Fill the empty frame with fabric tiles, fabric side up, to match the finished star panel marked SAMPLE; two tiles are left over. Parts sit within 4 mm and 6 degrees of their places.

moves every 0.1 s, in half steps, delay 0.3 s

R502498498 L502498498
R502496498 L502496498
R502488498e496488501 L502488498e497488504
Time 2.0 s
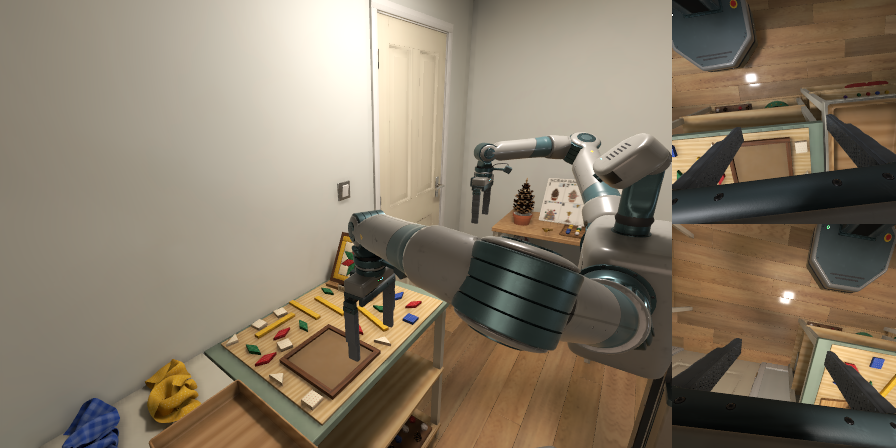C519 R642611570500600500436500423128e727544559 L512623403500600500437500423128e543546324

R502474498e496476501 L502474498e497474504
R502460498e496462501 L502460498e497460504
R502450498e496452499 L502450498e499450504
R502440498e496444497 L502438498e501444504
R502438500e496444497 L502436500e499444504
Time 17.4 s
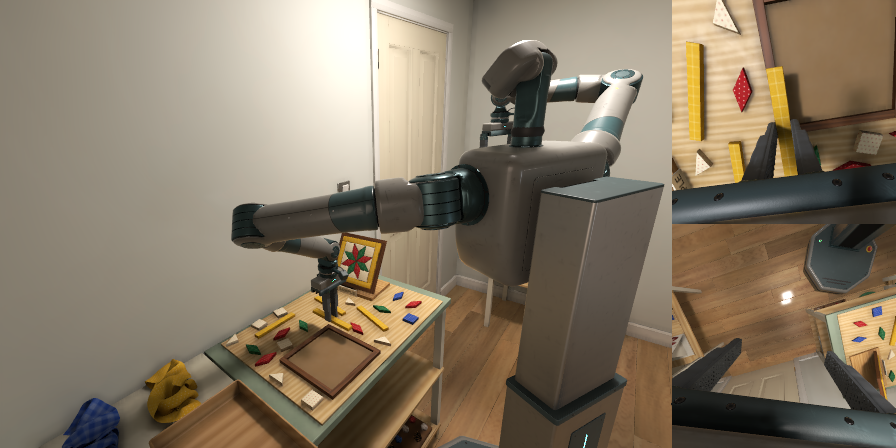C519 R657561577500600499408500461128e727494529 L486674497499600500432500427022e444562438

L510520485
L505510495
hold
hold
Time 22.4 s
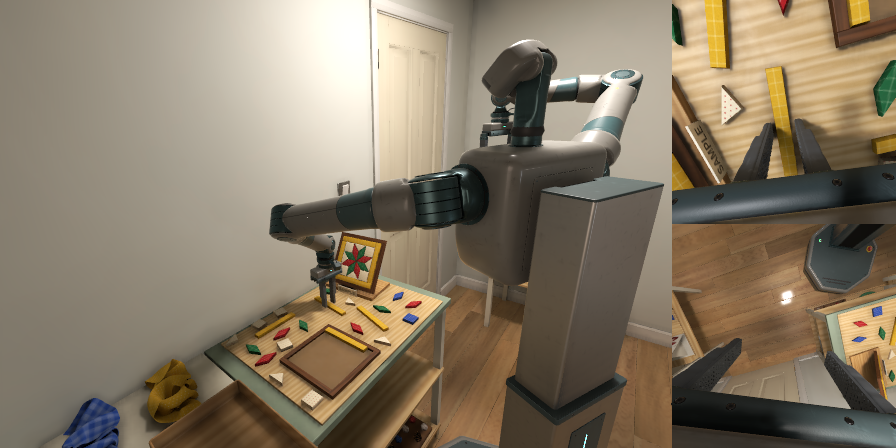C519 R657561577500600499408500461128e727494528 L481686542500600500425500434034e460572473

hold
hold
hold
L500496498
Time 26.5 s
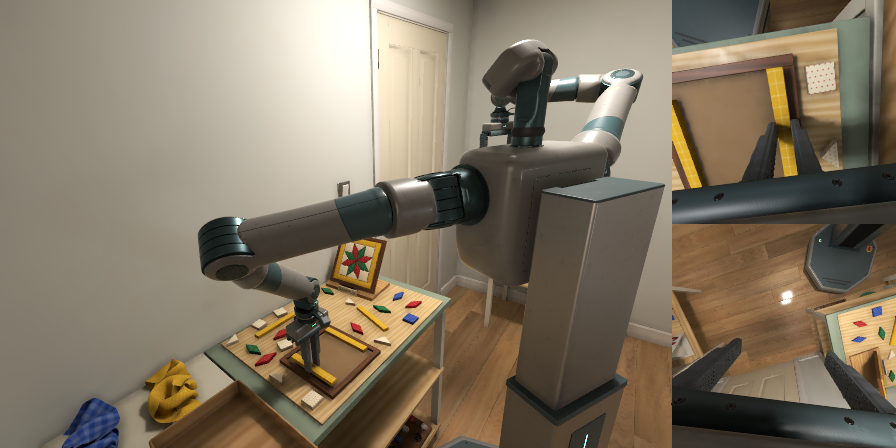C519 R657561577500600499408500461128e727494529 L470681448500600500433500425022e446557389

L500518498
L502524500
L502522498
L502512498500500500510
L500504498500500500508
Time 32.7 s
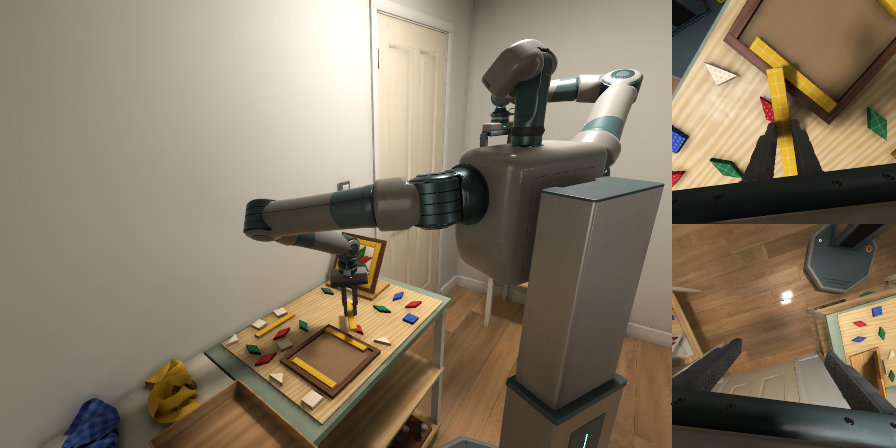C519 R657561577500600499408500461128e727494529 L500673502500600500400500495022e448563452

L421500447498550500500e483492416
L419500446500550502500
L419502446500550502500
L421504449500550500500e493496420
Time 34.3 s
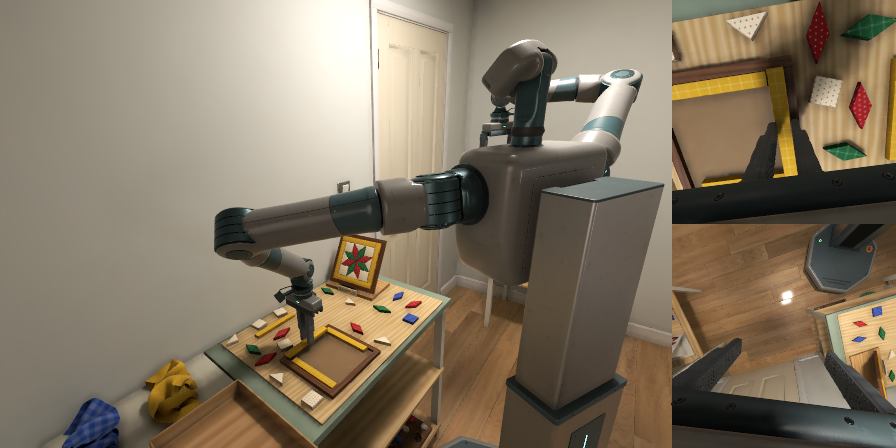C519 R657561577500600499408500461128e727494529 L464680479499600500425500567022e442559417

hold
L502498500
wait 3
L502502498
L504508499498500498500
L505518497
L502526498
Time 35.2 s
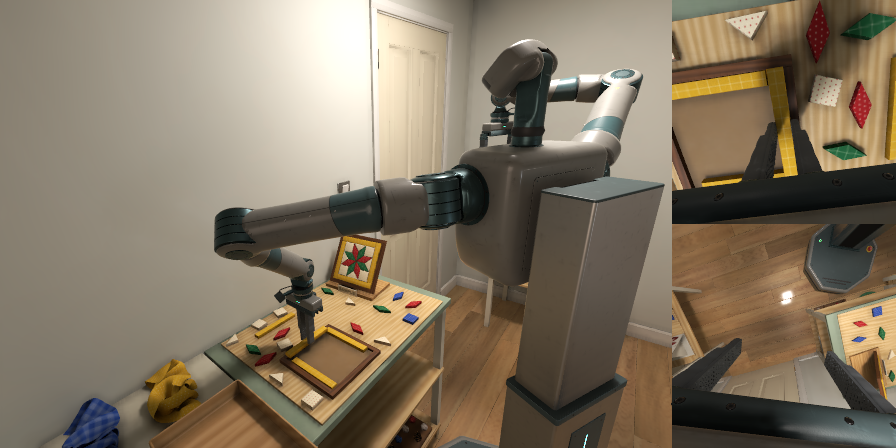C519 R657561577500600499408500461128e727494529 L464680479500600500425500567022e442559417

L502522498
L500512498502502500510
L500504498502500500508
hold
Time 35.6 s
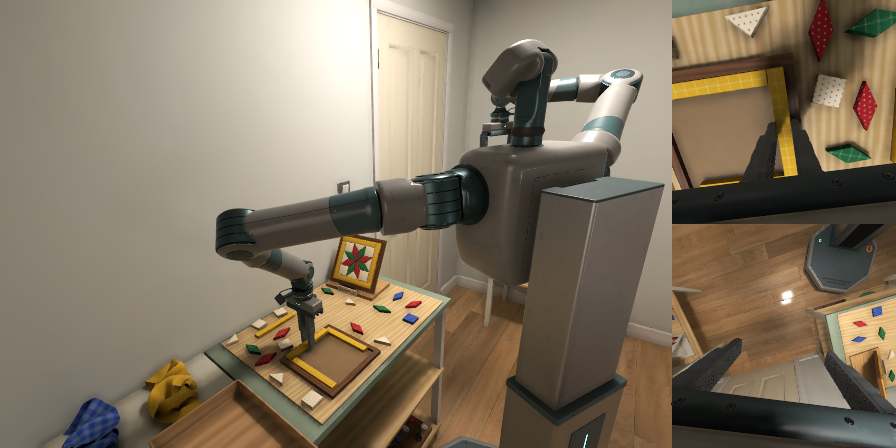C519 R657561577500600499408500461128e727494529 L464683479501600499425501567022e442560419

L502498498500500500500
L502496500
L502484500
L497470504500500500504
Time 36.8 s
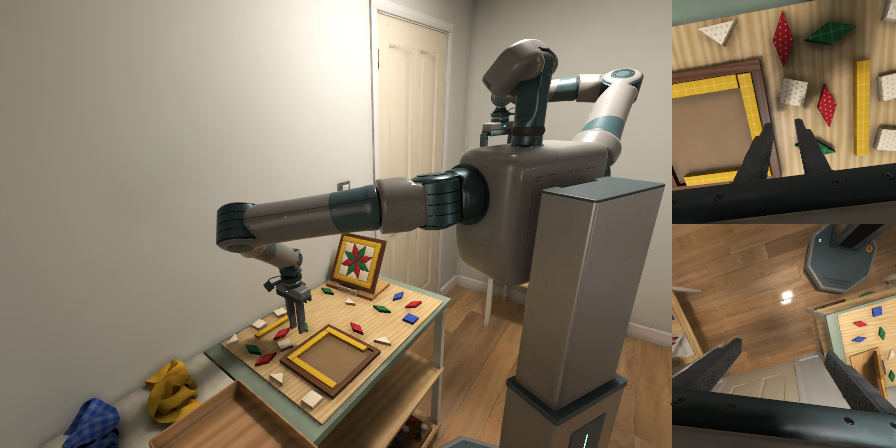C519 R657561577500600499408500461128e727494529 L453675490501600500426501567034e442557422

L423522577e520528590
L437532563
L459536538
L479532519
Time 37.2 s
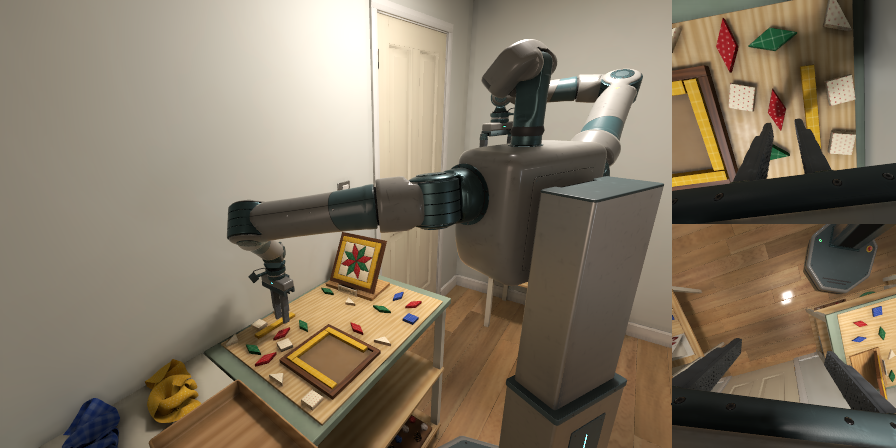C519 R657561577500600499408500461128e727494529 L437676506501600499426501568034e443559435

L491520507
hold
hold
hold
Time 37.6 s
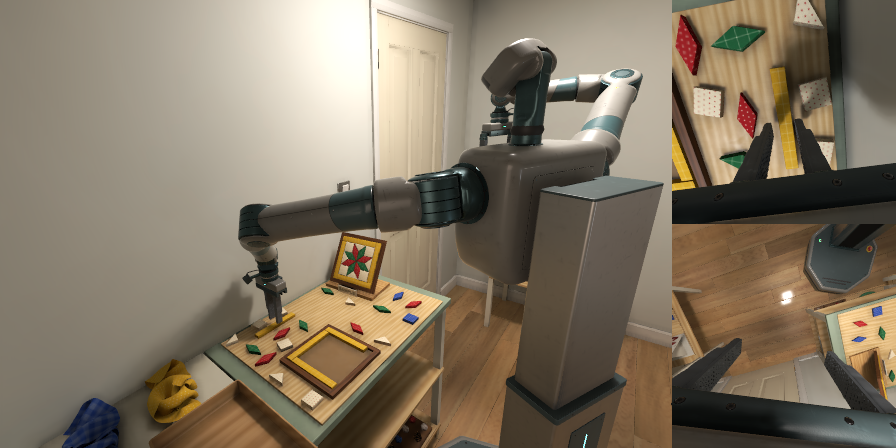C519 R657561577500600499408500461128e727494529 L431682513501600499426501568034e446564445

L502498498
hold
L500504498
L500514498
L500520498500502500500
L500518498
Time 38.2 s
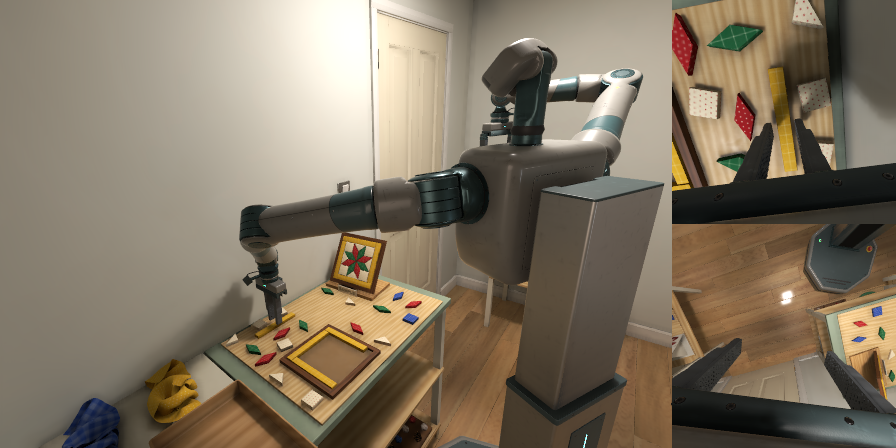C519 R657561577500600499408500461128e727494529 L430683513500600500426500568034e447565446

hold
hold
hold
L500498498502500500466
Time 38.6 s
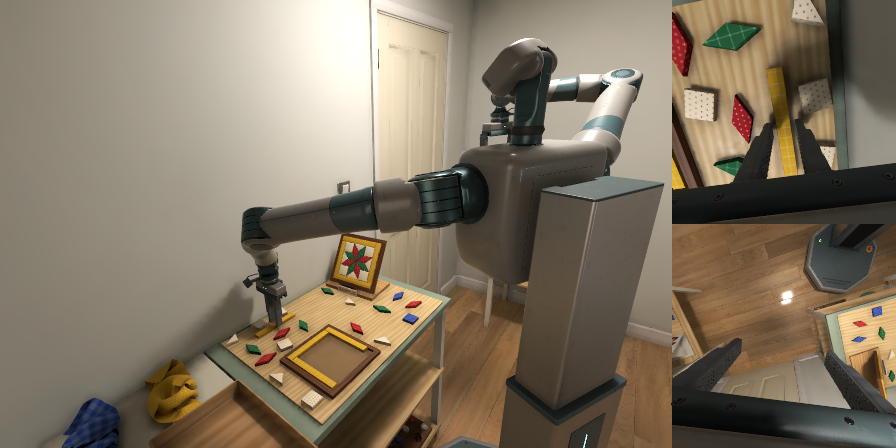C519 R657561577500600499408500461128e727494529 L430686513500600499427500568034e448568447

hold
hold
L502498498
L502496498
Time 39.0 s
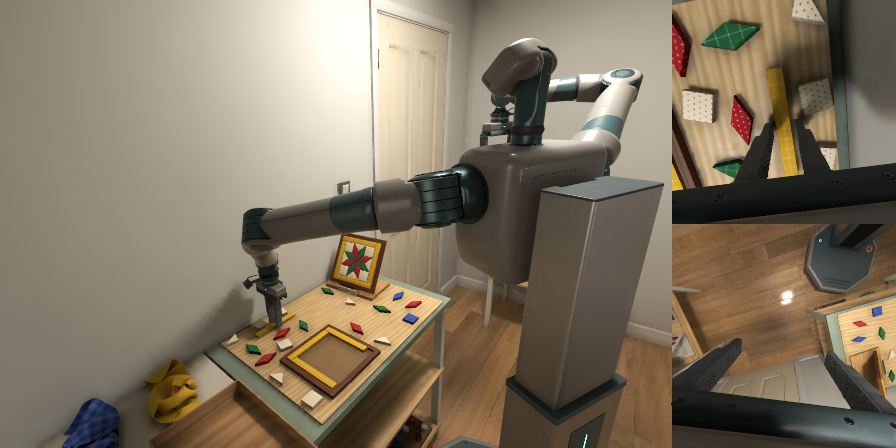C519 R657561577500600499408500461128e727494529 L430686513500600500427500568022e448568447

L502484498
L505468497
L519446483
L540432466e480448458
L564434443498498500500e478446436
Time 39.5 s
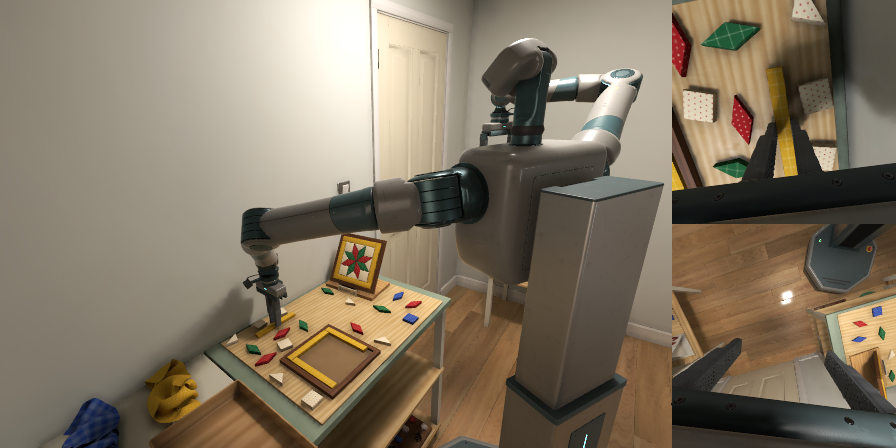C519 R657561577500600499408500461128e727494529 L430685513500600500427500568022e447566446

L584446429e481458428
L598466419e486474425
L605480414e490482434
L605490414
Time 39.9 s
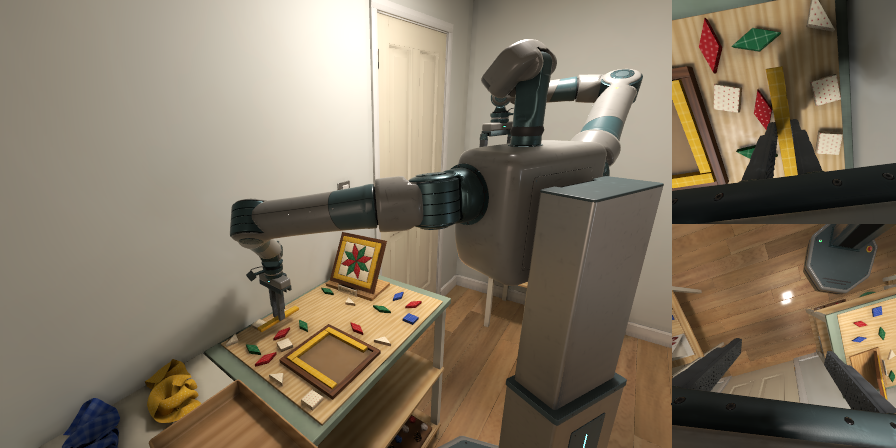C519 R657561577500600499408500461128e727494528 L437675507499600500427499568022e444559439

L607494412
L607498412
L607498412
L605498412
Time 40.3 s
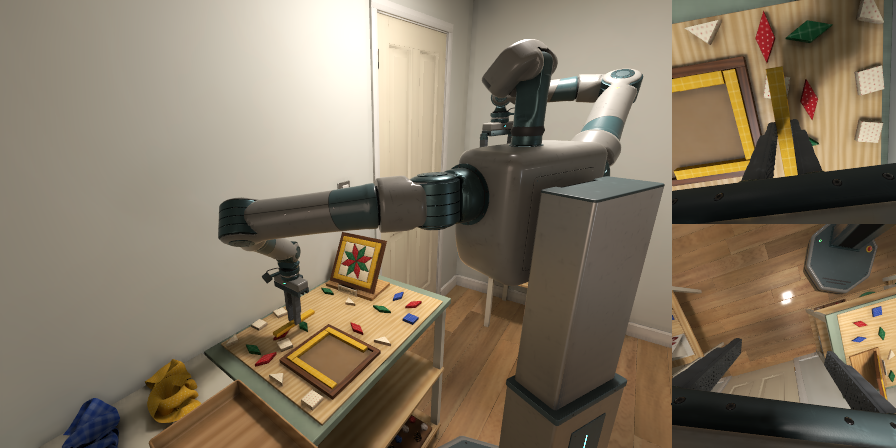C519 R657561577500600499408500461128e727494529 L454672493499600500426499568022e442555426

L605498412500498498500e502506464
L605500412
L605502414
L605508414e506534475
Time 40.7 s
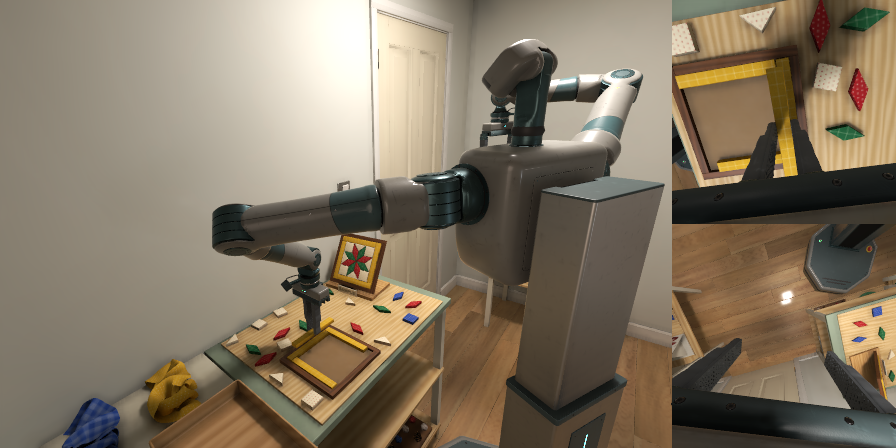C519 R657561577500600499408500461128e727494529 L472672478499600500426500568022e442556416

L601516415e506540485
L589526425
L572536441
L547536461
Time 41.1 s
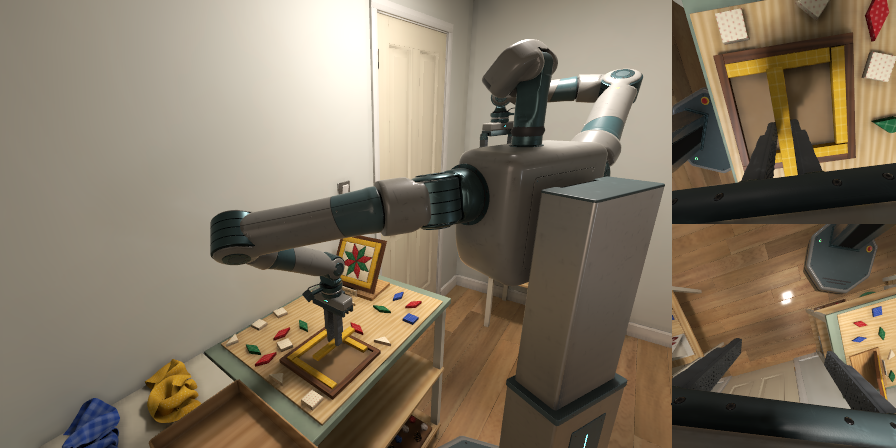C519 R657561577500600499408500461128e727494529 L490673463499600500426500567022e442559410

L526532478
L511520492
hold
hold
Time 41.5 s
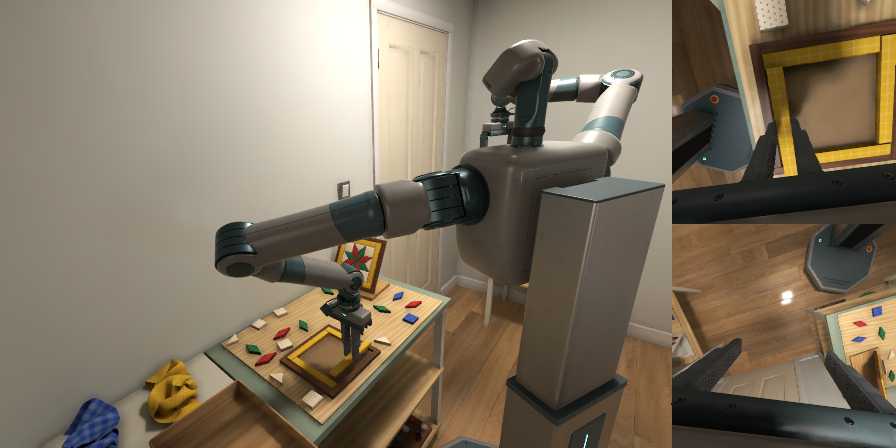C519 R657561577500600499408500461128e727494529 L501679454500600500426500567022e443566411

hold
L500502498
L500508498
L500518498
L500526500
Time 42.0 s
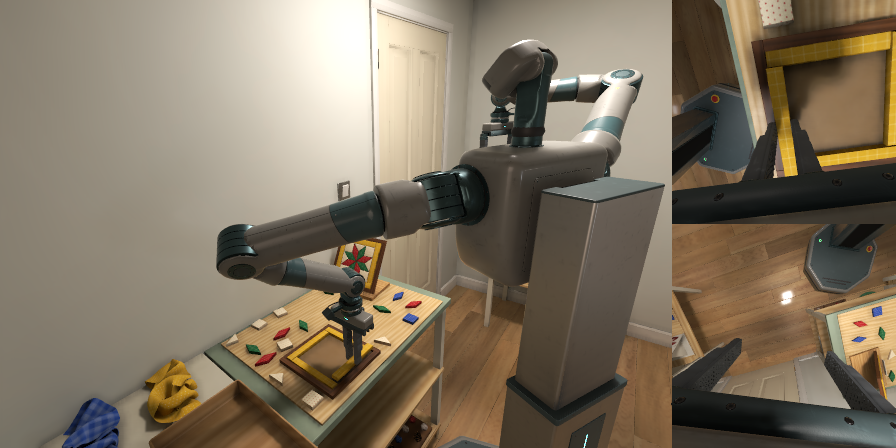C519 R657561577500600499408500461128e727494529 L502681454500600500426500567022e443568412

L500522500
L502512498500500500510
L500504498500500500508
L500498498
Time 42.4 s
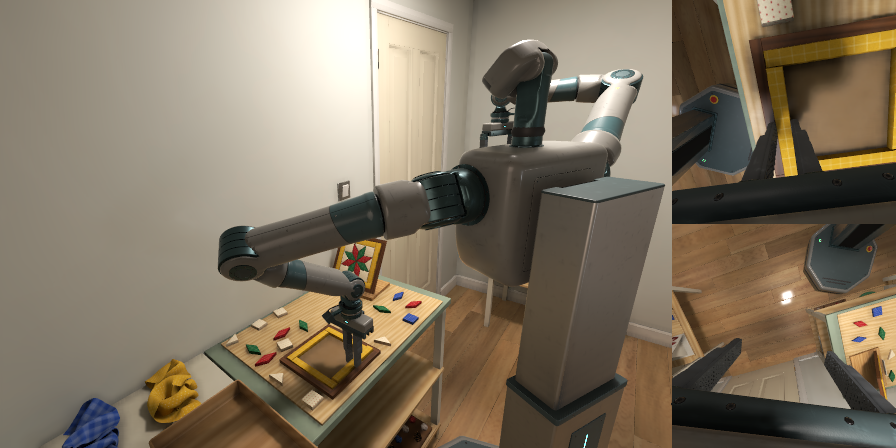C519 R657561577500600499408500461128e727494529 L502684454500600500426500567022e444569413

L502482500
L505464505500500500512
L524446528
L546436554
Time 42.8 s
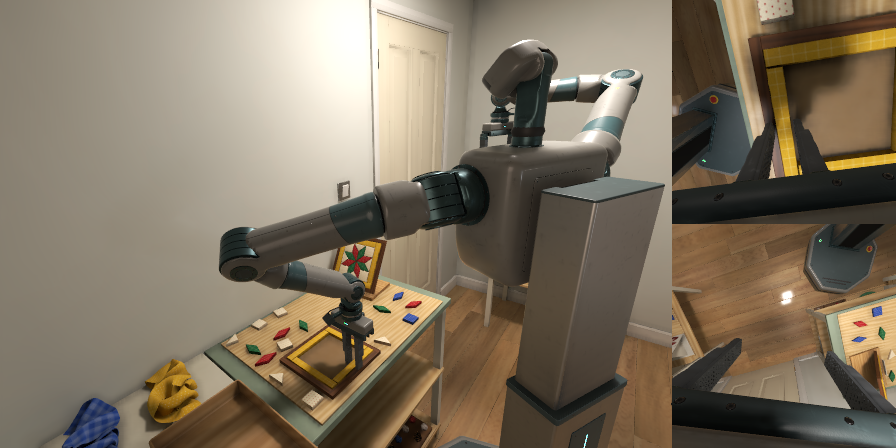C519 R657561577500600499408500461128e727494529 L502685454500600500426500567030e444570414

L568442582500502502500e505512618
L579456598e516522651
L588472607e529528669
L592484610500502500500e542532667
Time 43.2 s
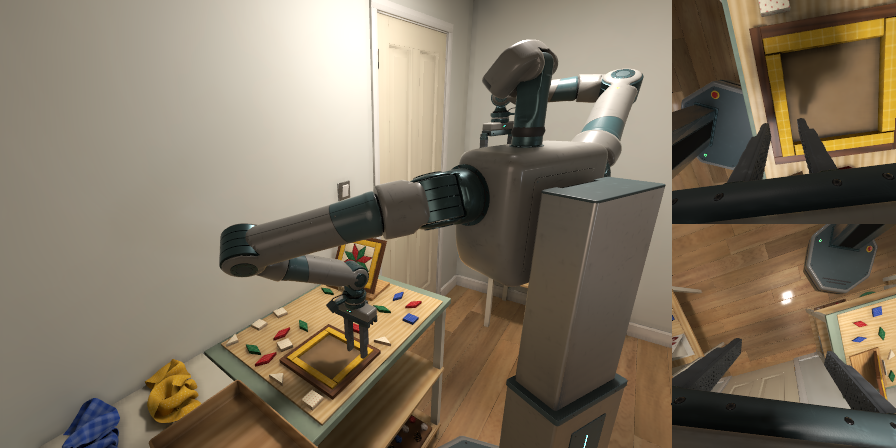C519 R657561577500600500408500461128e727494529 L506676460500600500426500567042e443569417

L594492610e553532661
L592496610e563528652
L592496610e570522643
L592498610502502500500e575518636
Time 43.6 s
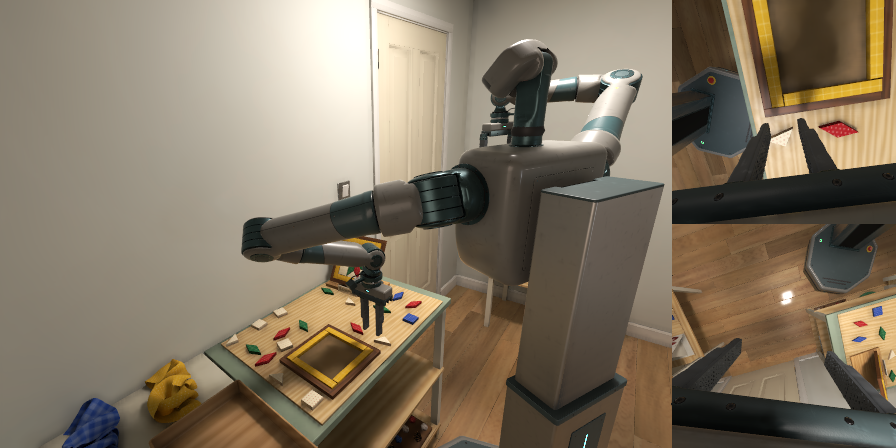C519 R657561578500600499408500461128e727494529 L521672478499600499427500568042e448573443

L591498612
L593500612
L591502612500502498500
L592504610
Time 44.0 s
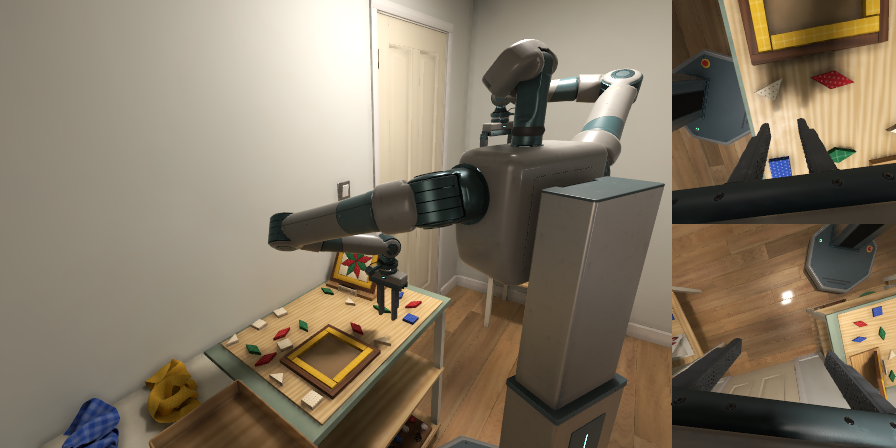C519 R657561577500600499408500461128e727494529 L537671497499600499427500568042e459578468

L590514608
L586524605502502500500e598516583
L576538593
L563546577
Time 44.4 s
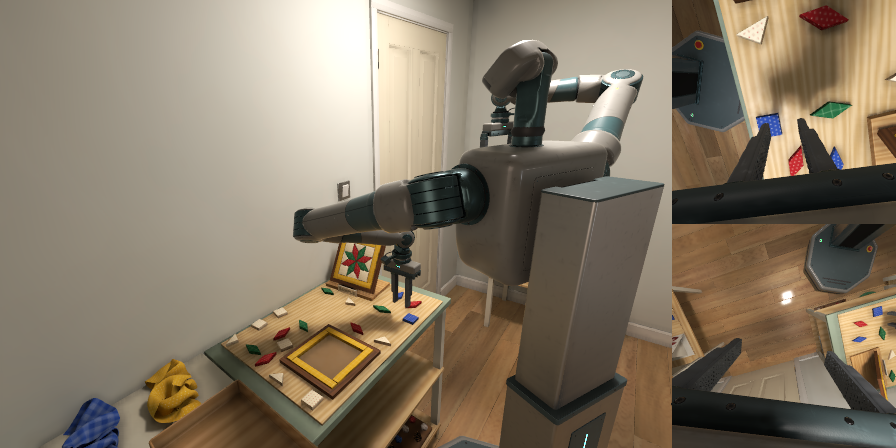C519 R657561577500600499408500461128e727494528 L552672517500600499428501569042e474580487

L541546549
L522538526
L507524509
hold
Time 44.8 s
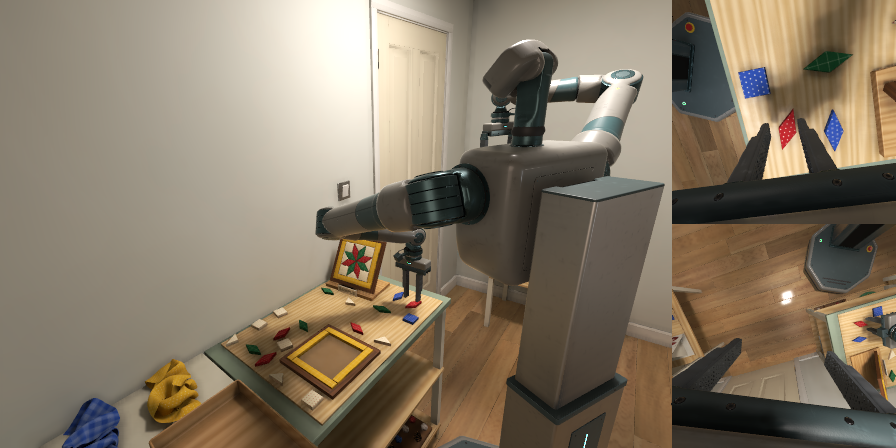C519 R657561578500600499408500461128e727494528 L566680533499600499428500570042e493586501

hold
hold
hold
hold
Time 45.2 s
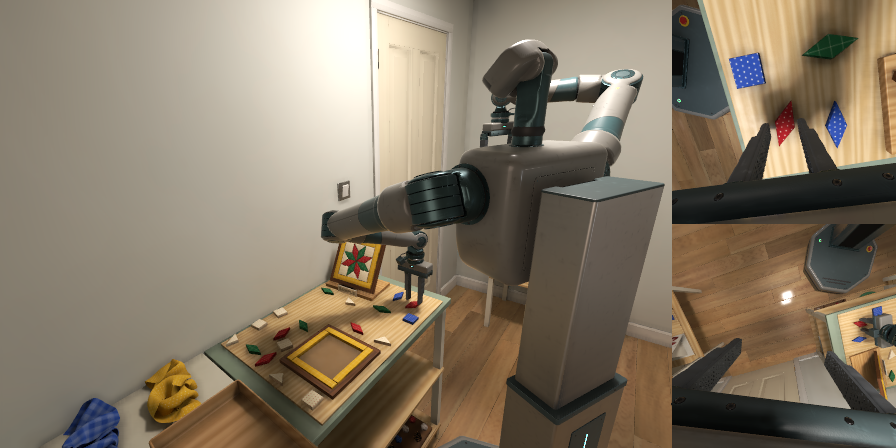C519 R657561577500600499408500461128e727494528 L567683534499600499428500570042e495588501

hold
L497498495
hold
hold
hold
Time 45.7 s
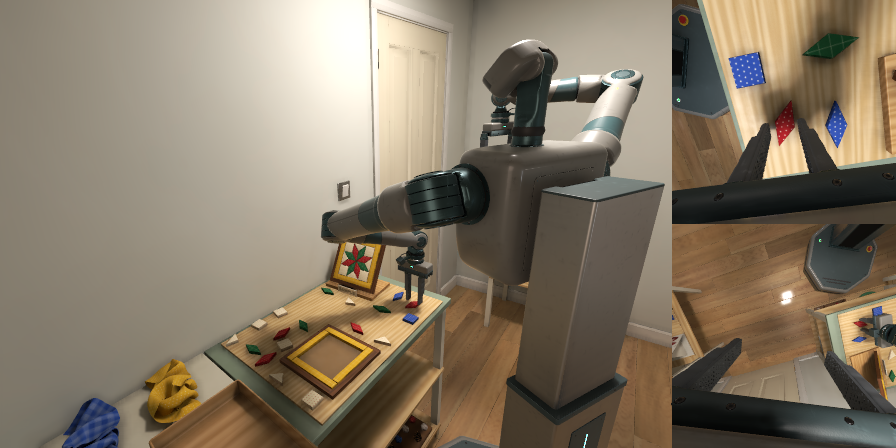C519 R657561577500600499408500461128e727494528 L567683535499600500428500570042e495588501

hold
L498510500
L498520500500502498500
L498522500
L498514500
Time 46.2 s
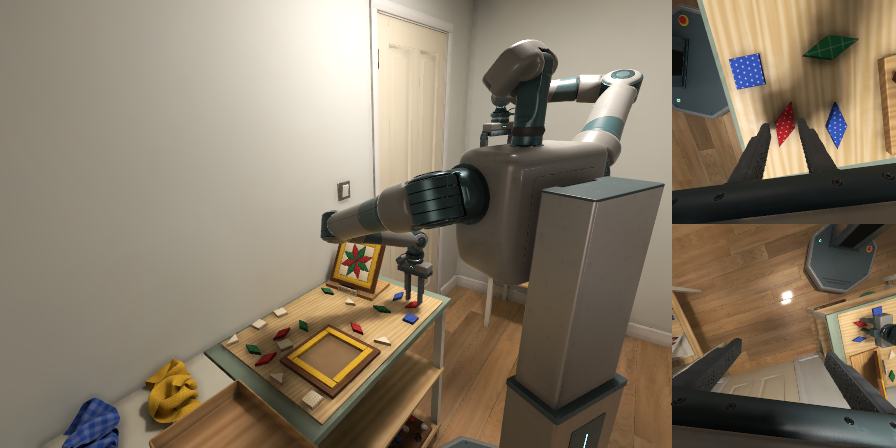C519 R657561577500600499408500461128e727494528 L567683534499600500428500570042e494588501

L498506498
hold
hold
L498498498500500500460
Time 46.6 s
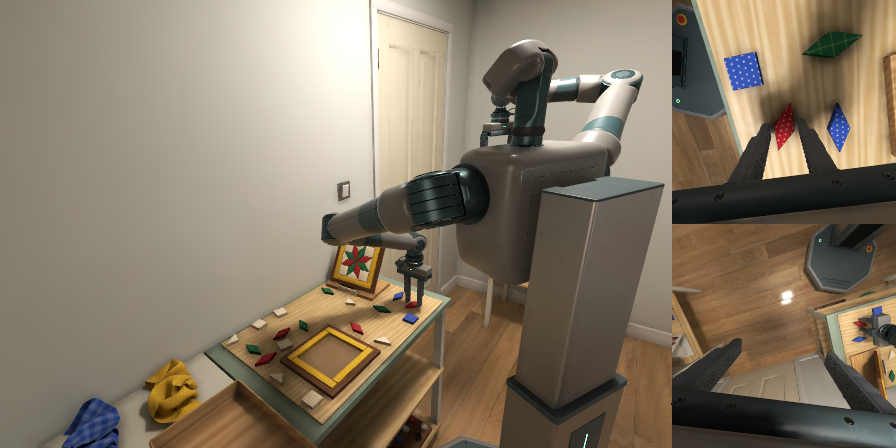C519 R657561577500600499408500461128e727494528 L567686535500600499429500570042e495590500

L498498498500500500460
L498498498500500500467
hold
L500496498
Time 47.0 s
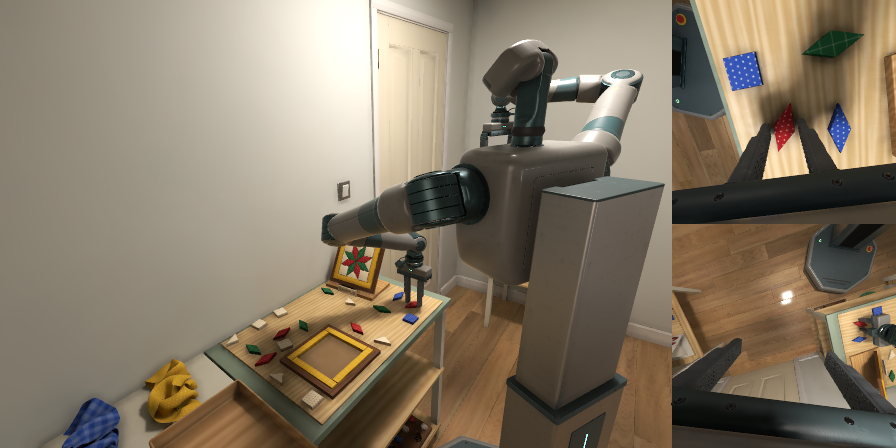C519 R657561577500600499408500461128e727494528 L567687534500600500429500570033e495590500

L500484498
L497468495
L482446483502504500500
L465430466500510500500
L442432442500516500500e429446472
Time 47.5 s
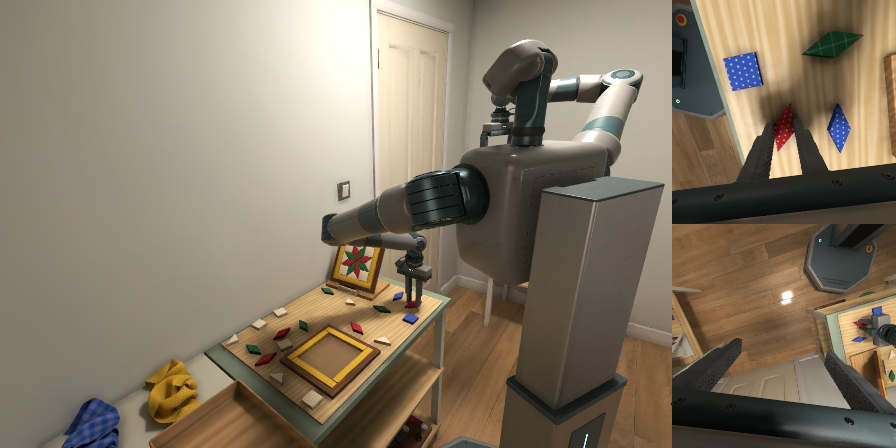C519 R657561577500600499408500461128e727494528 L567686534500600499429500570030e495590500

L423446423500522500500
L411464409498526500500
L406478406498526500500
L404490404498526502500
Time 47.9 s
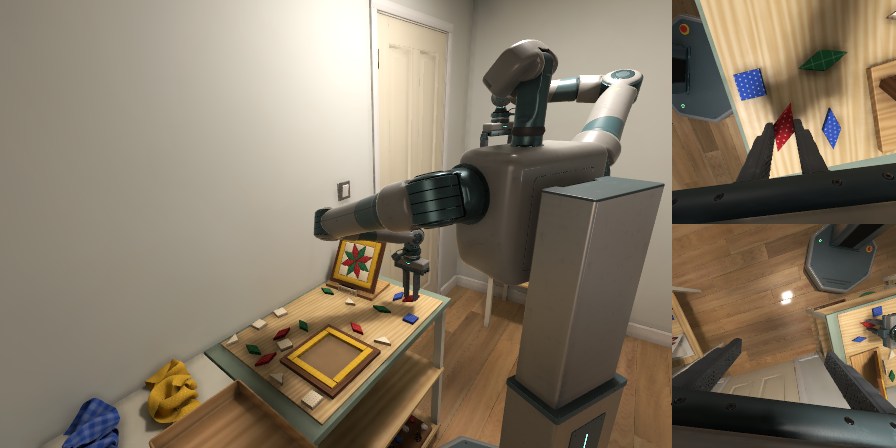C519 R657561577500600499408500461128e727494528 L562676530500600501432500574030e487583498

L404496404498526502500e417470414
L404498404498528500500e420468406
L404498404498528500500e423470398
L404498404500528500500e426466393
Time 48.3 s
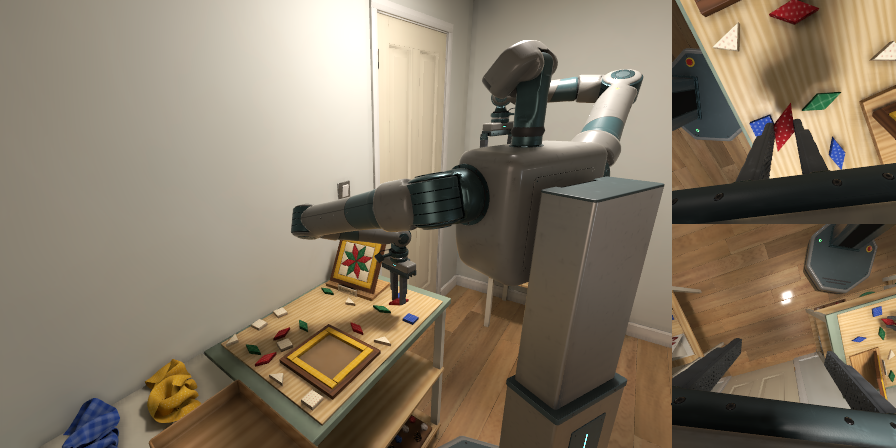C519 R657561577500600499408500461128e727494528 L546671515500600500444500583030e471577486

L404498404500528500500e431466386
L404498404500528500500
L404500404500528500500
L404500404500526502500
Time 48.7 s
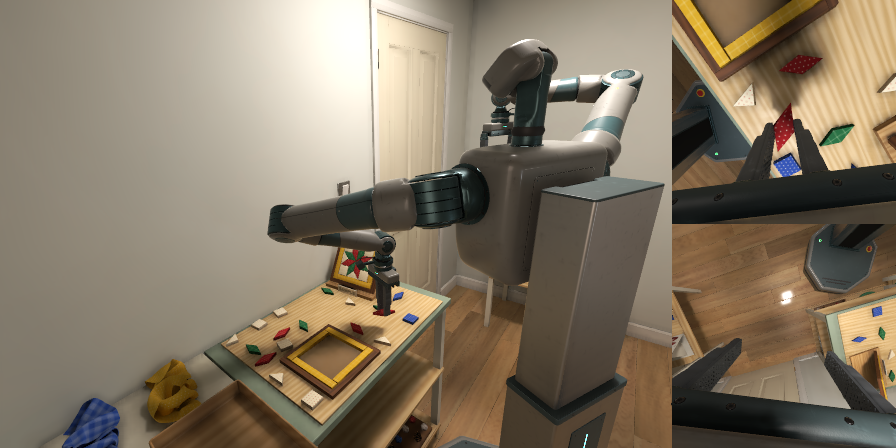C519 R657561577500600499408500461128e727494529 L530671499500600500459500591030e457572468

L406502404500526502500
L408510406500526500500e472482350
L409518408498526500500e479486351
L422532421498522500500e490500371
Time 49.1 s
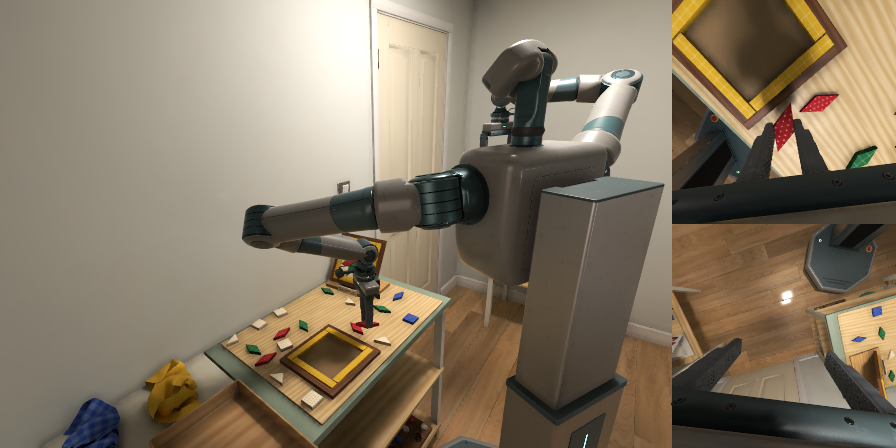C519 R657561577500600499408500461128e727494529 L511671481500600500476500597030e445565440

L436538435500518502500e499506405
L460538459500512502500
L477532478
L493520491
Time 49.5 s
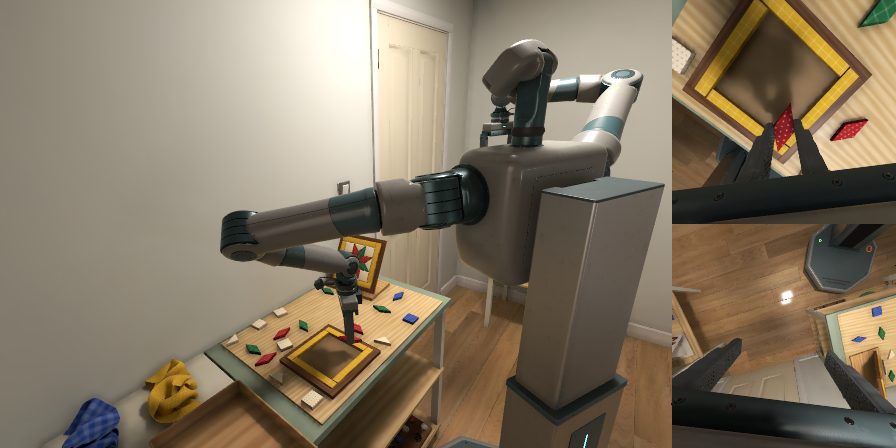C519 R657561577500600499408500461128e727494529 L497675467501600500490501600030e443564417

hold
L500502498
hold
hold
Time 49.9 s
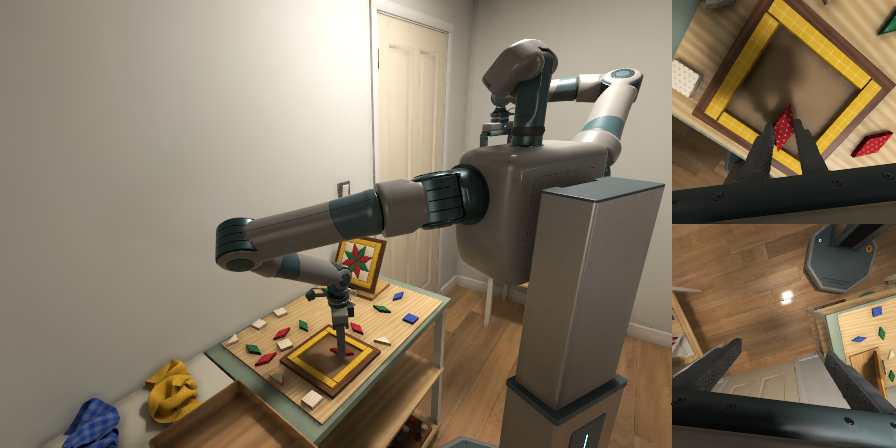C519 R657561577500600499408500461128e727494529 L493681463500600499494501600030e443565414

hold
hold
L504498501
hold
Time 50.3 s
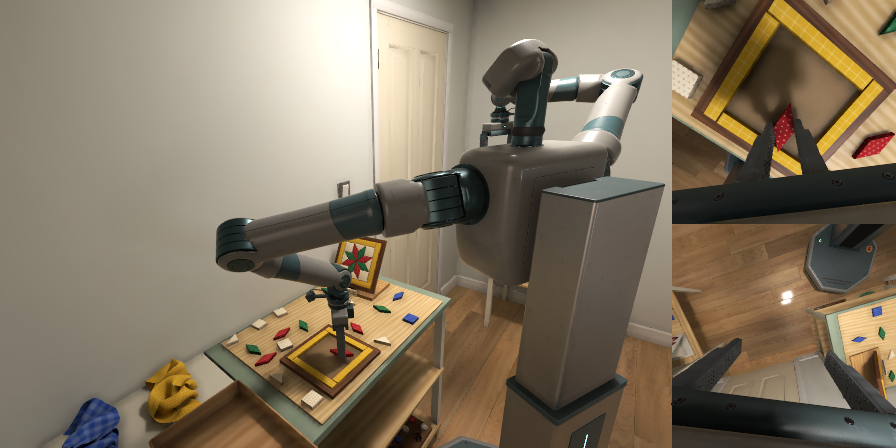C519 R657561577500600499408500461128e727494529 L492681463500600500494500600030e443565414

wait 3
L500502498502502500500
L500508498
L501518496
L500526498500502498500
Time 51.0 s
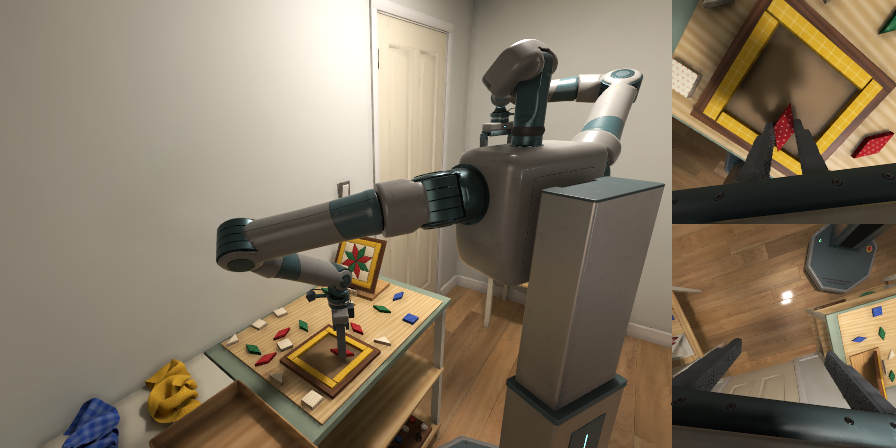C519 R657561577500600499408500461128e727494529 L493681463500600499494501600030e443565415

L500522498
L500512500500500500510
L500504498500500500508
L500498498
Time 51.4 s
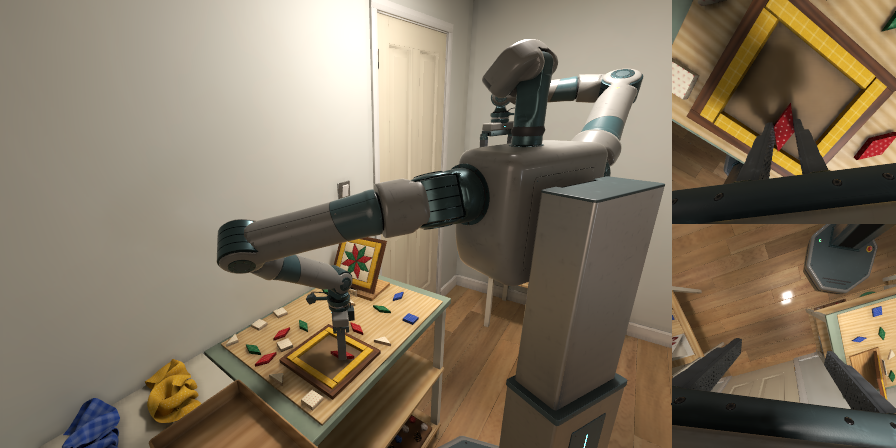C519 R657561577500600499408500461128e727494529 L493683463500600500495500600030e443566415

L500484498
L494466499500500500504
L468448507500504500500
L435440514500508500500
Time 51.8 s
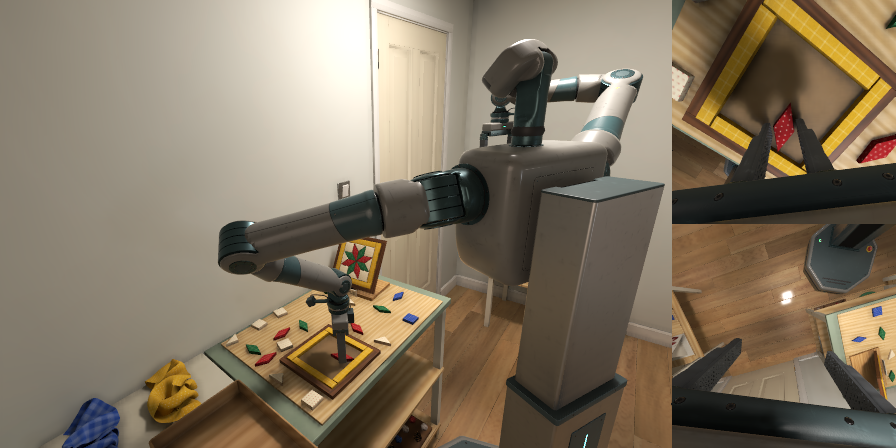C519 R657561577500600499408500461128e727494529 L493685463500600500496500600038e443567416

L401448521500512500500
L381462523500514500500
L368478527500514500500
L364488529500514500500
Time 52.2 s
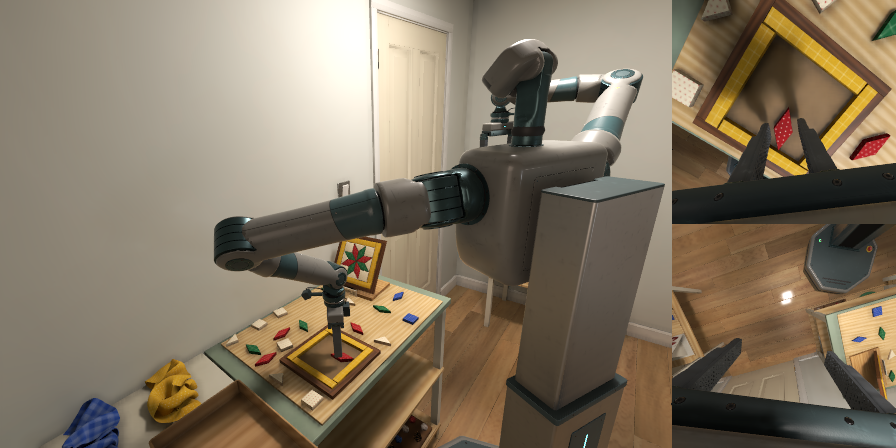C519 R657561577500600499408500461128e727494529 L488678464500600500498500600042e443562411

L364494529502516502500
L363496531502516502500e498488512
L364498529502516502500
L362500528500516502500
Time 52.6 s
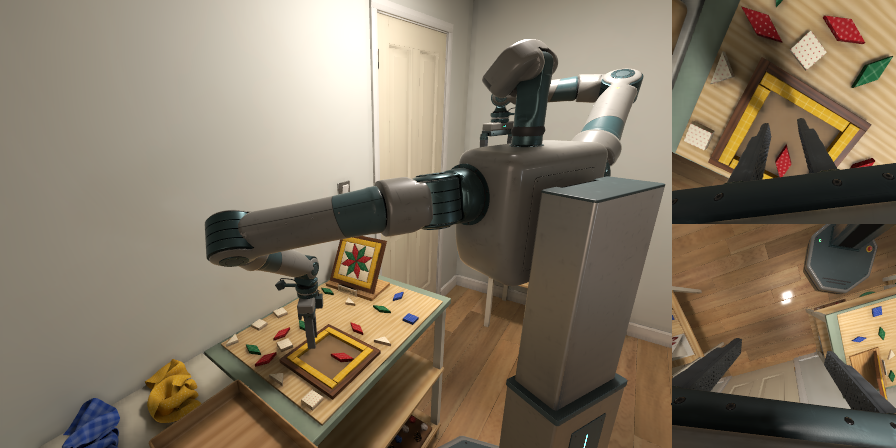C519 R657561577500600499408500461128e727494529 L467673468501600499506500600042e443557404

L364508529500516502500
L368518527500516502500
L385530524502514502500
L406540519502512502500e498524562
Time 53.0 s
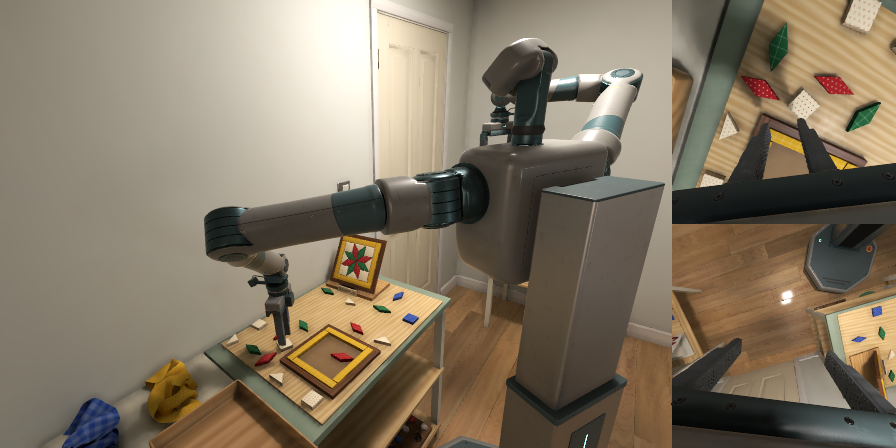C519 R657561577500600499408500461128e727494529 L443673474501600500515500599042e442555405

L439540512
L466534507
L486520502
hold
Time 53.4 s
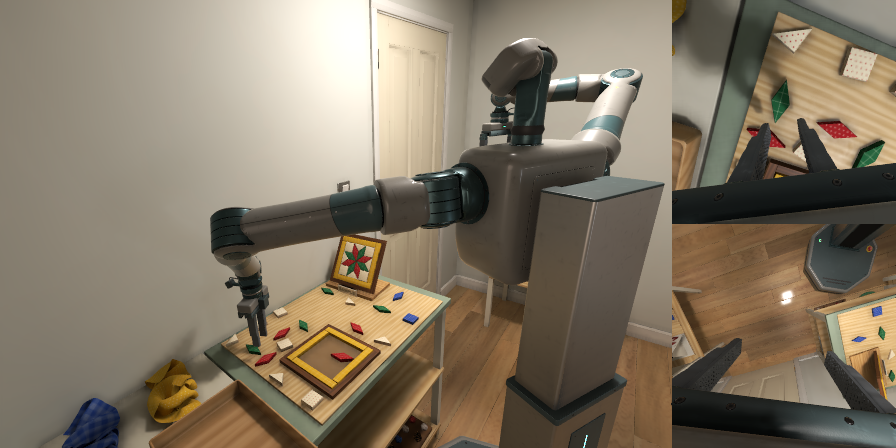C519 R657561577500600499408500461128e727494529 L423678478501600500524500597042e442558414

hold
hold
hold
L502508498
